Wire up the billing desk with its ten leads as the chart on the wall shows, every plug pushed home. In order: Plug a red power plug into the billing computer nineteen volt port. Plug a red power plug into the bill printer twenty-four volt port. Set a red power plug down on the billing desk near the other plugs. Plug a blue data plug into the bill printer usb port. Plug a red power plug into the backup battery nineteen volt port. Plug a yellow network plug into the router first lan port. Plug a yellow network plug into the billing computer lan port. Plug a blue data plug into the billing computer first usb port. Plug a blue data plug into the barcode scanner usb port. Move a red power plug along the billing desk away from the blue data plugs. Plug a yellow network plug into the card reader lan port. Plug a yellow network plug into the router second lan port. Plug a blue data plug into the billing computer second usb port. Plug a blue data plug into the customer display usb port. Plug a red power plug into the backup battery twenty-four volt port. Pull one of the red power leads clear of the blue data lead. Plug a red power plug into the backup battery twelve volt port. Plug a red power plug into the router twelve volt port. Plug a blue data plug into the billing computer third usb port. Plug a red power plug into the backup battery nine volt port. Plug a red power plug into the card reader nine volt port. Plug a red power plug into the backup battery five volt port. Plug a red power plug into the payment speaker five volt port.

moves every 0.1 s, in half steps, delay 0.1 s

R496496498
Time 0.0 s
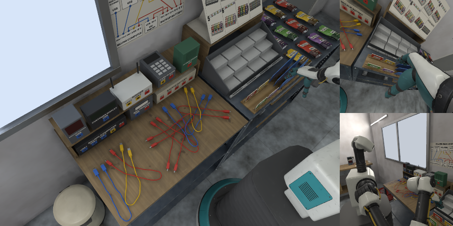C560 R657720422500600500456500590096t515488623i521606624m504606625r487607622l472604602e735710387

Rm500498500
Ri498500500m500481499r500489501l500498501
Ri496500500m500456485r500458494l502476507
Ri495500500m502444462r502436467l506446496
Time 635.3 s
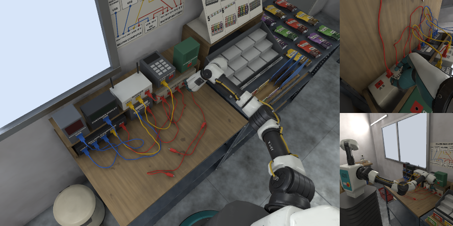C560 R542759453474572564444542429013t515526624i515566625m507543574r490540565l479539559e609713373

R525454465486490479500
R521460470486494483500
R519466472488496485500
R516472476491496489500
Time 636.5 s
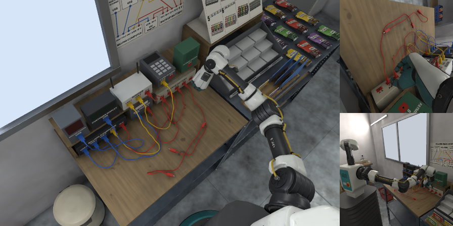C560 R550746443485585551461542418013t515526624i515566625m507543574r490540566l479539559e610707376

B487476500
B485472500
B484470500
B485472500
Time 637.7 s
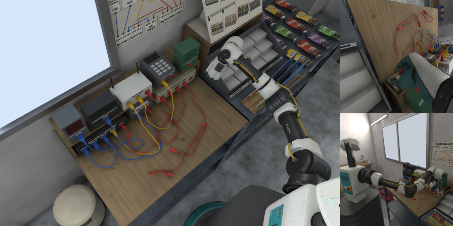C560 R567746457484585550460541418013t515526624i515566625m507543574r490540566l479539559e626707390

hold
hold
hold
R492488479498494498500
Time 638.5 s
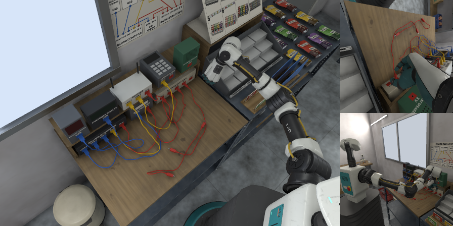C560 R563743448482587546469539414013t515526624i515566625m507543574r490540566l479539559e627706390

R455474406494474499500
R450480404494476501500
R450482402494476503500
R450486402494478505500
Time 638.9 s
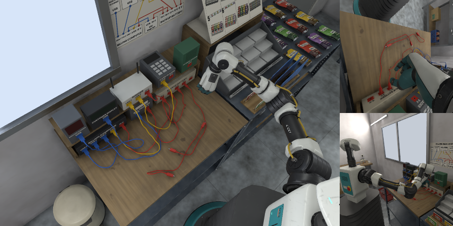C560 R552738427474588538486536408013t515526624i515566625m507543574r490540566l479539559e627709389

R450488402495478507500
R452492402495480509500
R452494400493482511500
R452498400493484513500
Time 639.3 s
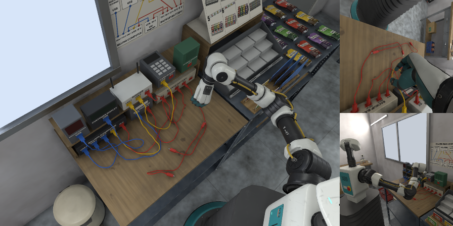C560 R543737410465588532497533406013t515526624i515566625m507543574r490540566l479539559e624713388

R452502402493484515500
R454506402491488515500
R454508402488492517500
R452514404484498520500
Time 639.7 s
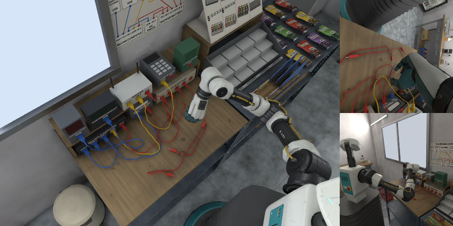C560 R532738387453585522503527404013t515526624i515566625m507543574r490540566l479539559e620723383

R452524404482502520500
R457538412482512520500
R464548423484520522500
R474556444488526521500
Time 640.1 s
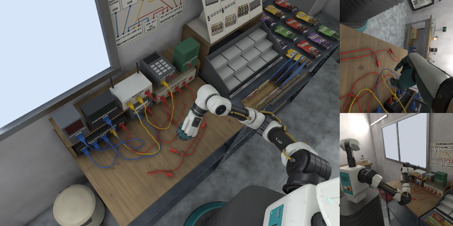C560 R523746369442580516493515401013t515526624i515566625m507543574r490540566l479539559e619735374

R484560461490528521500
R492558477492528519500
R499554486494526517500
R499550492495522513500
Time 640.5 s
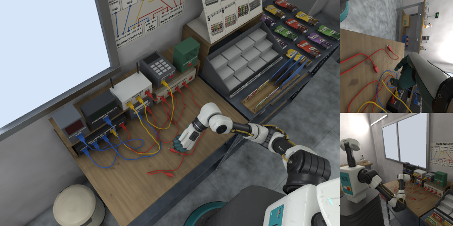C560 R520758364436574523472506404013t515526624i515566625m507543574r490540566l479539559e628745364

R501544494495518511500
R500532496495514507500
R500520498496510504500
R498510498498506502500
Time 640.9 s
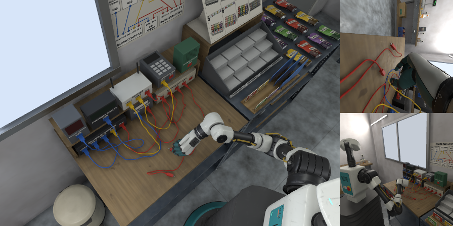C560 R520765364435571527463501407013t515526624i515566625m507543574r490540566l479539559e633748358

R500508498
R500502498500502502500
hold
R500498498500500500500
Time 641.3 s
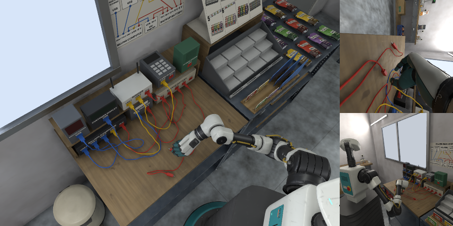C560 R520766364435570528461500408013t515526624i515566625m507543574r490540566l479539559e634749356

hold
hold
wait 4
R498498498
hold
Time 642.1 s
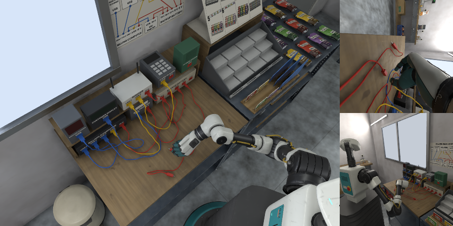C560 R520766364435571528461500408013t515526624i515566625m507543574r490540566l479539559e633749356

hold
hold
R500508498
R500518498
R500526498
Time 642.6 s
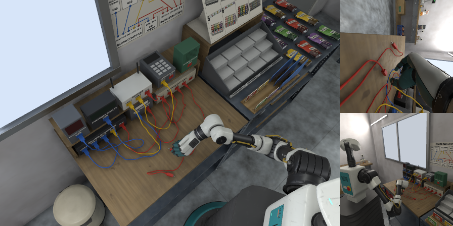C560 R520767364435571528461500408013t515526624i515566625m507543574r490540566l479539559e633750356

R500526498
R500526498
R500522498
R500516496
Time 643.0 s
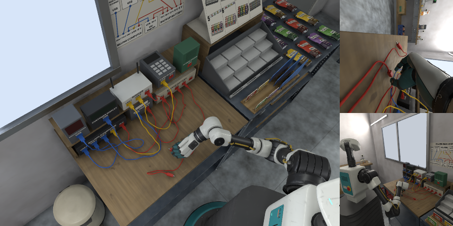C560 R520773364435571528461500408013t515526624i515566625m507543574r490540566l479539559e633752353

R500512498
hold
hold
hold
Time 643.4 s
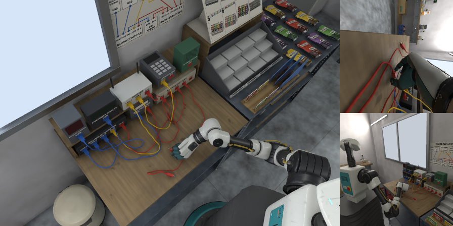C560 R520776364435571528461500408013t515527624i515566625m507543574r490540566l479539559e633753351

Rt500504500i500497500
R498500498
Rt500504500i500497500
Rt500504500i500497500
R500500498i500497500
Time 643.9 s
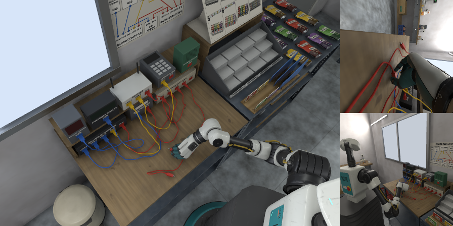C560 R520776364435571528461500408008t514531624i515564625m507543574r490540566l479539559e633753351

Rt500504500i500496500
Rt501504500i501496500
Ri501495500
Rt500504500i501494500
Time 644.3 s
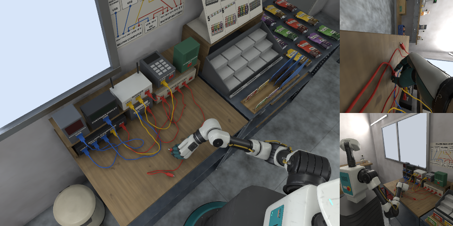C560 R520776364435571527461500408003t515535624i515562626m507543574r490540566l479539559e633753351

Rt500504500i501493500
Rt500503499i501494498
Rt502513495i503484494m500500498r500500498l500500498
Rt503522490i505475488m500500497r500500497
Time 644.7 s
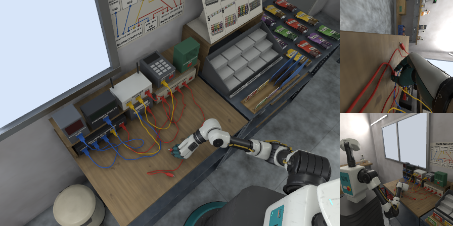C560 R520776364435571527461500408000t515536624i515560626m507543574r490540566l479539559e633753351

R500498498500500500500t503525489i505473488l501500497
Rt503525489i505473488m500500497r500500497
Ri505474488m500500497r500500497l501501498
Rm500500497l501501498
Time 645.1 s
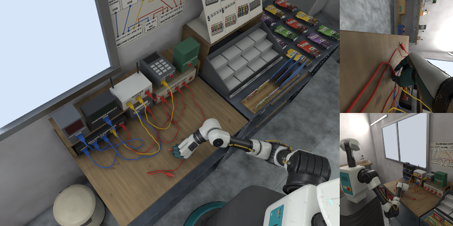C560 R520776364434570527461499408000t515537624i516559626m507543570r490540562l479539556e633753351

Rm500500497r500500497l500500498
Rm500500497l500500498
hold
Rm500500497r500501497l500501498
Rt502518493i503481492m500500498r500500498l500500499
Rt501505498i501494498m500500501r500500501l500499500
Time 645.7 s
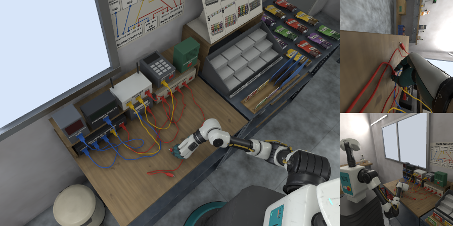C560 R520776364435571527461499408000t515537624i516559626m507544565r491541558l479541552e633753351

Rt500499500i500501500l500499501
Rt500497500i500503500l500500501
Rt500495500i500505500m500500501
Rt500492500i499508500m500499503r500500502l500500503
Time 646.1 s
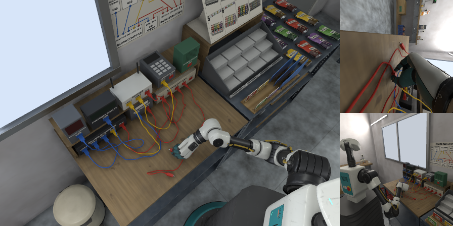C560 R520776364435571527461499408004t515533624i516561625m507544567r491540560l478540553e633753351

Ri499508500m500498504r500500504
Ri499507500r500500504l500500503
R498494498i500501500m499500502r500500504l500500503
R500486496i500498500m499500502l500500502
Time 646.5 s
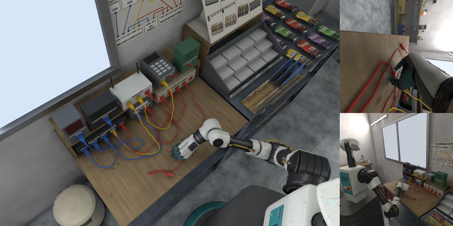C560 R520776364435571527461499408014t515527624i515570625m507542571r491540564l478540557e633753351

R500476496
R500466496m500501502r499500501l501499502
R498460498
R500466498r500500501
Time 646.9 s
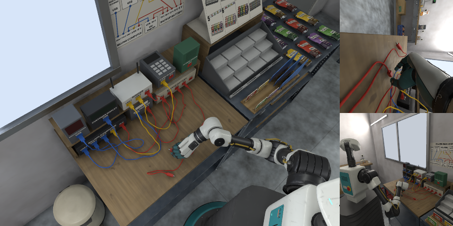C560 R520770363435571527461499408013t515527624i515568626m506542573r490540566l479539559e633751354

R500476500i500499500m500501502
R500484500
R498488500
R498492498
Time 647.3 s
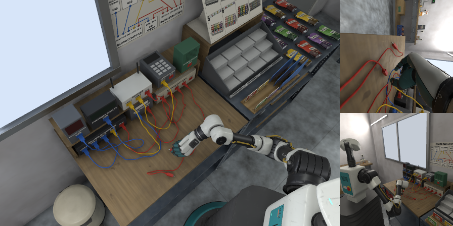C560 R520767364435571527461499408013t515527624i515567626m506543574r490540566l479539560e633749356

hold
hold
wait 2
R496506500502498500500t500501501i500499500
R490516503502494500500t501506499i501492498m500500499r500500499l500500499
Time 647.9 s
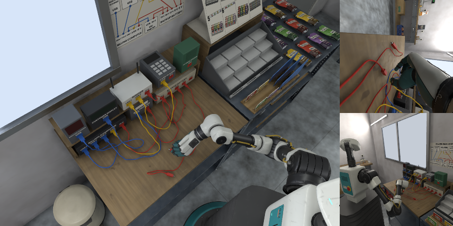C560 R520767364435570527461500408013t515527624i515567626m506543574r490540566l479539560e633750356

R490524503t500503500i500497500m500501500r499500500l500501500
R492526501500496498500t501508498i501491498m500500499r500500499l500500499
R496524498t499500501i499502501m500500501r499500500l500500501
R498520498500498500500t500506499i501494498m500500499r500500499l500500499
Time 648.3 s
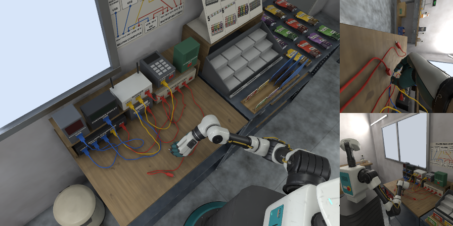C560 R518772365434571525464500407004t516533623i516560624m506543574r490540566l479539559e630752353

R500516498t499497501i499504501m500500501r500500501l500500501
R502512498
R506506495t500496501
R510500495
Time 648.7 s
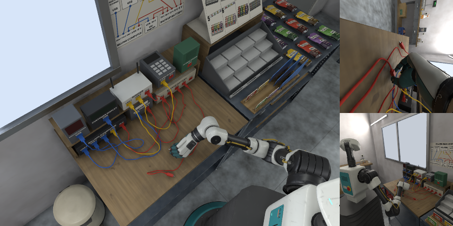C560 R518776364434571525465500406008t515531624i515563625m506544575r490540567l478539560e631752352

R512498495
R512500495r500500499
R508500495
R504500496
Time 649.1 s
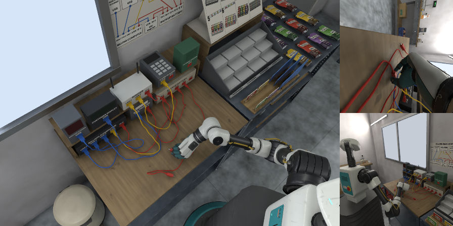C560 R521776364434571525465500406009t515530625i515563625m506544575r490540566l478539560e634751353

hold
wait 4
Rt501506500i501496500
R500500498
R500502498i500495500
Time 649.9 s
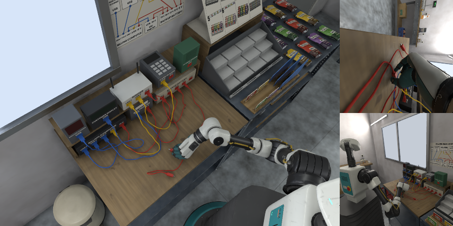C560 R521776364434571525465500406006t515532625i515562626m506544575r490540566l478539560e634751353

R500502498t500506500i501494500
Ri501493500
Rt500502499i500496499
Rt501511496i502487495m500500498r500500499l501500498
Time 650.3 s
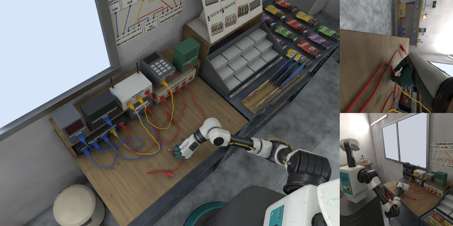C560 R521776363434570525465500406002t515535625i515560627m506544575r490540566l478539560e634751353

Rt502521491i504478490m500500497r500500497l501500497
Rt503527488i505472486
Rm500500497r500500497l501500497
Ri505472487m500500497r500500497
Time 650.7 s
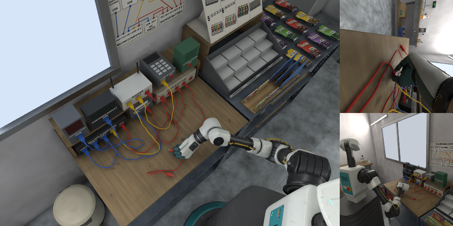C560 R521776363433570525465500406000t515538624i516559626m507544572r490540563l479539557e634751353

Rm500500497l501500497
Rm500500497r500500497
R502496500502498496500
R502480500501492494500t504524489m500500497r500501497l500500498
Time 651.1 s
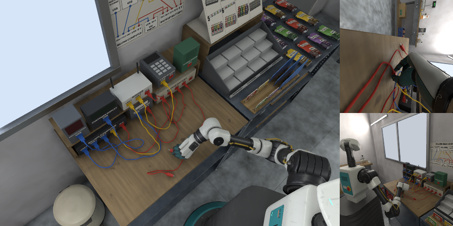C560 R521776363433570525465500406000t514538624i517560626m507544568r490540560l479539554e634751353

R500456502501486490500
R498432502501480488500t503517493i502479491m500500497r500501498l500501498
R502416502498476482500t503510497i501486495m500500497r500501498
R510406503498472478500t503512496i502485495l500501499
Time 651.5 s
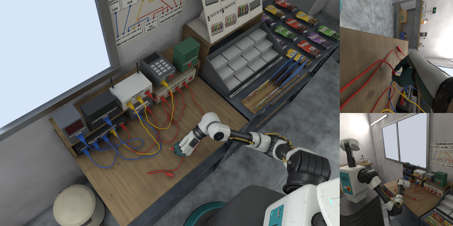C560 R521767364436575518475503403000t514537624i516559626m507544565r490541557l479540552e629745363

R521400506500472476500t503516495i503483494m500501498r499501499l500501499
R531394509500472476500t503519493i504480493r499502499
R539394508500472476500t503522491i504478491l500501499
R541394508500474478500t503524490i504475489
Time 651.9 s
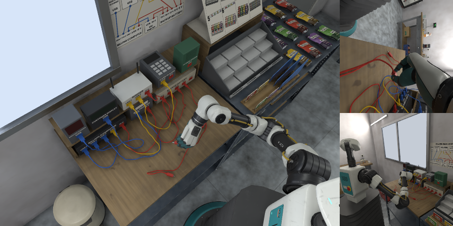C560 R525750365446583508492505400000t516536624i517559626m507545563r490542556l479541551e623735374

R541394508498476482500t504527489i502473487l500501500
R541394508497480486500
R541394510497486490500t505526488
R539392510497490494500
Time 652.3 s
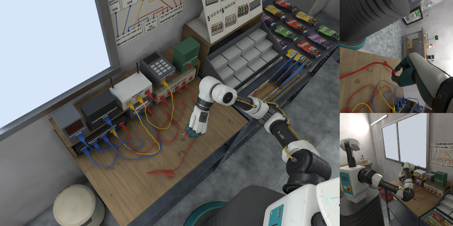C560 R534729367456590499510504401000t515537624i516558626m507545563r490543556l478542551e618721385

R534400521498498496500
R528410537500508496500
R520442558499518494500
R512490577501528490500
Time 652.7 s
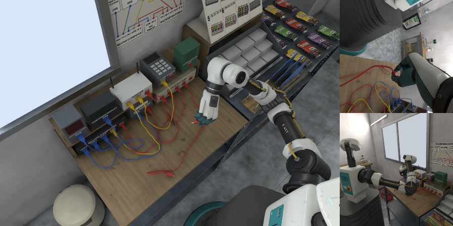C560 R541709372459591498512503401000t515537624i516558626m507545563r490543556l478542551e620706390

R505528588505534487500
R501546592509534489500t505524490i505476489
R497550591513534491500t505526489i505474488
R495550587516536494500
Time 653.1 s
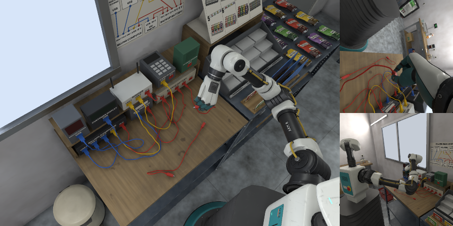C560 R543713392467594510488506401000t516537624i516558626m507545563r490543556l478542551e624704391

R490550583516536498500
R486546580516536502500t503526489
R477542575515536509500
R470538565514534515500
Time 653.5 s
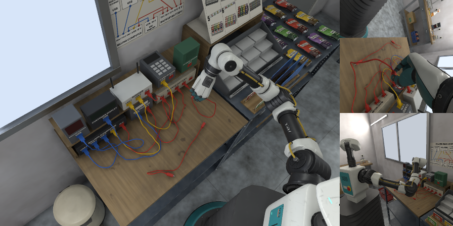C560 R541723408472593524467514407000t516537624i516558626m507545563r490543556l478542551e624706390

R466536560514532519500
R461534554512530523500
R459530548511528525500
R458526546511526527500
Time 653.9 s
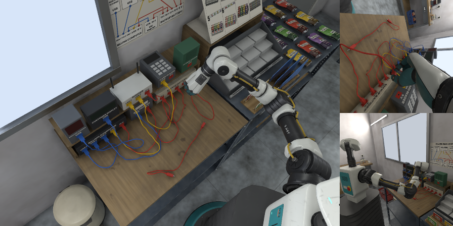C560 R535730422469587538445516418000t516537624i516558626m507545563r490543556l478542551e625710389

R462522542509522529500
R468514537509518527500
R473508531506516523500
R476504522506512522500
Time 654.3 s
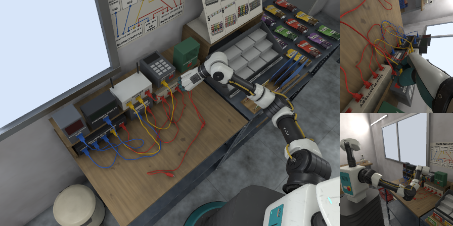C560 R526735433460578549429507430000t516537624i516558626m507545563r490543556l478542551e626715387

R481502516506510516500t502523491i504476490
R489500509505506512500t501515495i502484494
R492498505503504508500t501512496i502487495
R496498502
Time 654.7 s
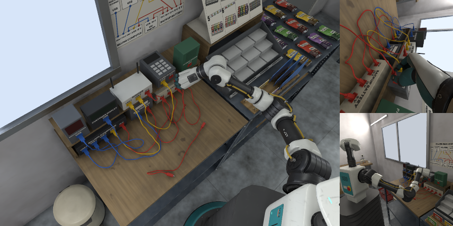C560 R522736436456572553424502435000t516536624i516559626m507545563r490543556l478542551e626717386

R498496500500502502500
hold
hold
hold
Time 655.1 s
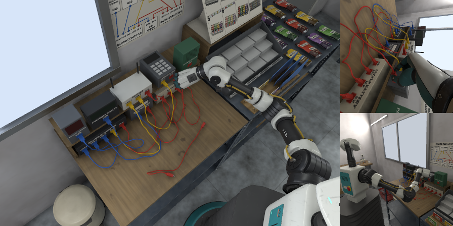C560 R522736437455572554423501436001t516536624i516559626m507545563r490543556l478542551e626717386

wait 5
R502496496
hold
hold
hold
R496496502502496502500
R493496509504492504500
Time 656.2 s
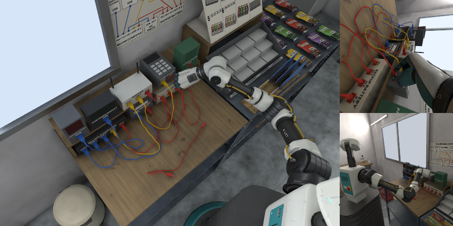C560 R522736437455571554424501436001t516536624i516559626m507545563r490543556l478542551e625717386

R491494509
R493496507
R494496505
R494496505
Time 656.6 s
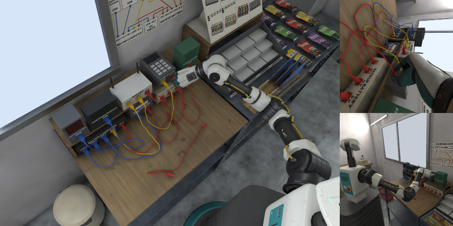C560 R520736439452570553426501433001t516536624i516559626m507545563r490543556l478542551e622719385

hold
hold
Rt501515495i502484494
Rt501513496i502486495
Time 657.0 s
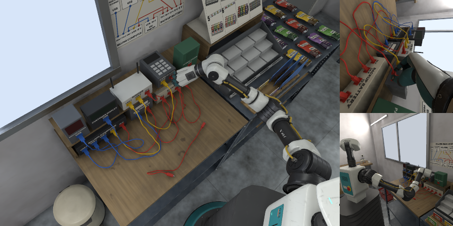C560 R520736440452570554426501433001t517536624i516559626m507545563r490543556l478542551e621719385

Ri502485495
Rt501516494i503483493
Rt501519493i503480492
Rt501522491i503478490
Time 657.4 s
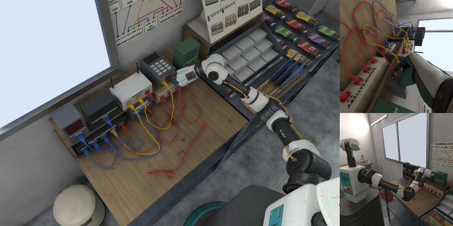C560 R520736440452570554426501433001t517536624i517559626m507545563r490543556l478542551e621719385

R500498498t500515495i500485494
Rt500512496i500487495
R498498500502498502500t501517494i501483493
R494498505504498504500t502522492i504478491
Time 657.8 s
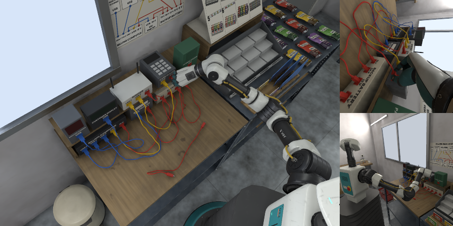C560 R520736440452570554426501433001t516536624i516559626m507545563r490543556l478542551e620719385

R493496509504500504500t502525489i505474488
R493496511t502529487i506471486
R493498513t501531485i505468483
R493498513t502534483i507465480
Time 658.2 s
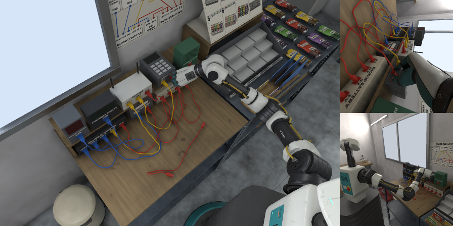C560 R519736440451568554426501433000t518537624i516559626m507545563r490543556l478542551e619720385

R495498513
R497498510
hold
R495498509
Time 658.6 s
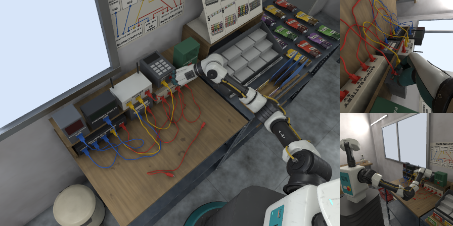C560 R518736441451568554426501432000t518537624i516558625m507545563r490543556l478542551e618720385

R494498505
R496496500
R498496498
R499496494
